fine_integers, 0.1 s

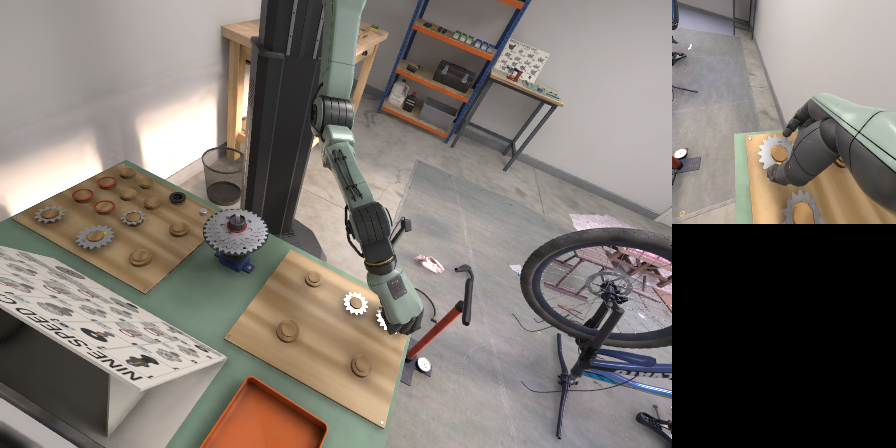R 708 -9 31, -3 27 -96, 99 11 0, 37, tips 19 17 149, 20 94 150, 8 52 90, -13 49 80. Base. Camera 900 -448 637, -55 48 -68, 43 87 26
70799,-886,3145,-19514,-21762,-2738,3725,1903,1711,14892,1962,9444,15017,794,5247,8958,-1329,4862,7985,0,0,0

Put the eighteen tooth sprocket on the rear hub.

70773,-857,2819,-19531,-21769,-2748,3717,1943,1698,14872,1956,9461,15018,744,5245,8968,-1327,4860,8019,7,3,3
